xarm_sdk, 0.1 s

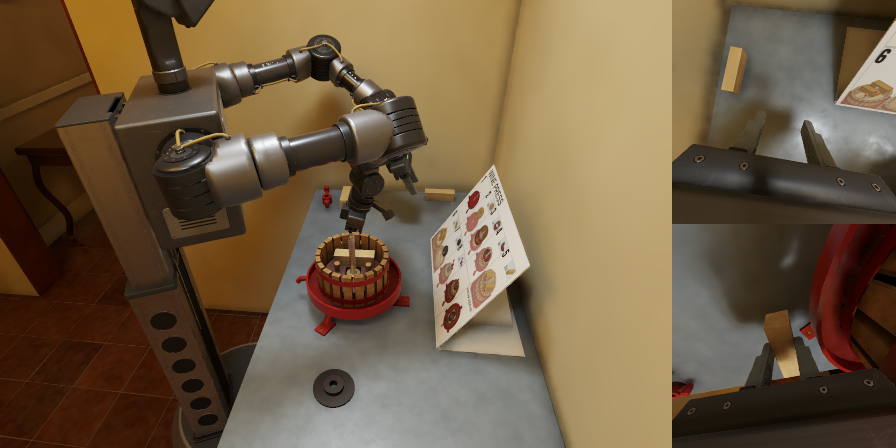R 405 8 74, -24 11 -97, -41 -91 0, 29. L 658 133 140, 43 -5 -90, -44 -88 -17, 50. Base. Camera 164 -901 783, 18 80 -57, 96 -26 -7
right.set_servo_cartesian([404.9, 7.6, 74.3, -179.9, 15.1, -24.3])
right.set_gripper_position(224)
left.set_servo_cartesian([658.5, 133.0, 139.6, -169.6, -23.7, -30.6])
left.set_gripper_position(386)
base.move(0.0, 0.0, 0.0)

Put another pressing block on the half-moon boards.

right.set_servo_cartesian([402.0, -4.6, 131.8, -180.0, 15.3, -24.3])
right.set_gripper_position(0)
left.set_servo_cartesian([698.7, 166.4, 124.7, -168.4, -24.9, -31.7])
base.move(-0.1, 0.0, 0.0)
